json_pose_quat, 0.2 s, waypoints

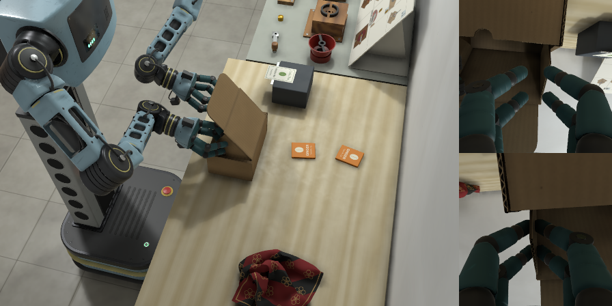R 457 -81 130, 97 -6 -23, 7 100 6, 0, tips 18 -8 130, 19 5 130, -19 6 130, -19 -6 130. L 404 66 144, 94 1 -35, -4 100 -7, 18, tips 19 17 131, 19 -17 131, -19 -17 131, -19 17 131. Base. Camera 745 -934 1311, -18 57 -80, 97 26 -4
{"right": {"position": [0.457, -0.081, 0.130], "rotation": [0.622, 0.045, 0.781, 0.000], "gripper": 0.000, "thumb": [0.018, -0.008, 0.130], "index": [0.019, 0.005, 0.130], "middle": [-0.019, 0.006, 0.130], "ring": [-0.019, -0.006, 0.130]}, "left": {"position": [0.404, 0.066, 0.144], "rotation": [0.571, -0.036, 0.820, -0.020], "gripper": 0.018, "thumb": [0.019, 0.017, 0.131], "index": [0.019, -0.017, 0.131], "middle": [-0.019, -0.017, 0.131], "ring": [-0.019, 0.017, 0.131]}, "base": [0.000, 0.000, 0.000]}

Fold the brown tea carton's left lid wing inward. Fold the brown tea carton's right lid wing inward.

{"right": {"position": [0.457, -0.081, 0.129], "rotation": [0.621, 0.045, 0.783, -0.002], "thumb": [0.018, 0.009, 0.120], "index": [0.019, -0.018, 0.116], "middle": [-0.019, -0.020, 0.113], "ring": [-0.019, 0.019, 0.114]}, "left": {"position": [0.397, 0.046, 0.162], "rotation": [0.484, -0.025, 0.873, -0.043], "thumb": [0.019, 0.018, 0.131], "index": [0.019, -0.018, 0.131], "middle": [-0.019, -0.018, 0.131]}}
